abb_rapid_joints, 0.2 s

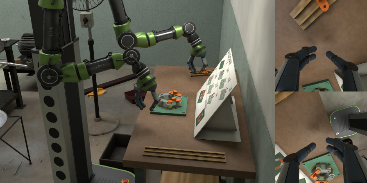R joints -28 -17 121 -24 -71 -141, 386 -108 97, 0 0 -100, -99 17 0, 26, tips 0 -22 145, 12 21 146, -12 21 146. L joints 32 6 94 31 -74 130, 503 419 75, 0 -1 -100, 96 -29 0, 24, tips 0 21 146, 12 -20 146, -12 -20 146. Torso joints 756. Base. Camera 825 -1350 820, -32 84 -44, 94 35 -3
T_ROB_R: MoveAbsJ [-27.9,-17.3,120.6,-24.4,-71.4,-141.0], vmax, fine, tool0;
T_ROB_R: g_MoveTo 26.0;
T_ROB_R: Set_thumb [0.0,-22.2,145.1];
T_ROB_R: Set_index [11.5,20.6,146.4];
T_ROB_R: Set_middle [-11.5,21.1,146.4];
T_ROB_L: MoveAbsJ [31.9,5.6,94.1,30.8,-73.7,129.6], vmax, fine, tool0;
T_ROB_L: g_MoveTo 24.2;
T_ROB_L: Set_thumb [0.0,21.3,145.5];
T_ROB_L: Set_index [11.5,-19.9,146.4];
T_ROB_L: Set_middle [-11.5,-20.1,146.2];
Set_torso [755.6];
Set_base [0.0,0.0,0.0];

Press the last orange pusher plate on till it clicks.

T_ROB_R: Set_thumb [0.0,-22.3,145.1];
T_ROB_R: Set_index [11.5,20.4,146.5];
T_ROB_R: Set_middle [-11.5,21.8,146.6];
T_ROB_L: MoveAbsJ [35.2,9.5,88.4,22.5,-64.1,144.7], vmax, fine, tool0;
T_ROB_L: g_MoveTo 24.3;
T_ROB_L: Set_thumb [0.0,21.5,145.6];
T_ROB_L: Set_index [11.5,-19.8,146.2];
T_ROB_L: Set_middle [-11.5,-20.2,146.1];
